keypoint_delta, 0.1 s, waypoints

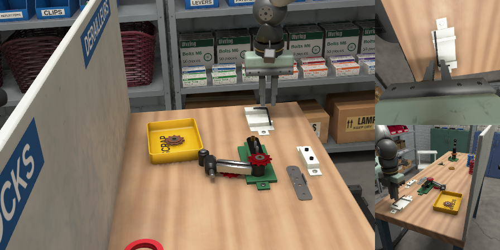R 170 483 1055, 0 100 0, -100 0 5, 14. Camera 529, -3 46 89, 100 6 0

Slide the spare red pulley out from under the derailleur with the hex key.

R500508500500500500500500500
